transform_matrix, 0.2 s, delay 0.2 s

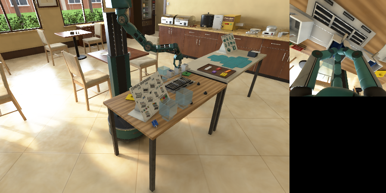R 380 463 944, 0 2 -100, 18 -98 -2, 0, tips 0 -10 152, 7 4 151, -6 4 152. Base. Camera 1655 -775 1613, -73 46 -51, 54 84 -2
matrix: 0.983 0.182 0.000 0.380 0.182 -0.983 0.020 0.463 0.003 -0.020 -1.000 0.944; gripper: 0.000; thumb: 0.000 -0.010 0.152; index: 0.007 0.004 0.151; middle: -0.006 0.004 0.152
base: 0.000 0.000 0.000

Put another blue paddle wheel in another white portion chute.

matrix: 0.983 0.182 -0.001 0.381 0.182 -0.983 0.020 0.462 0.003 -0.020 -1.000 0.942; thumb: 0.000 0.004 0.144; index: 0.001 -0.003 0.147; middle: 0.002 -0.004 0.147
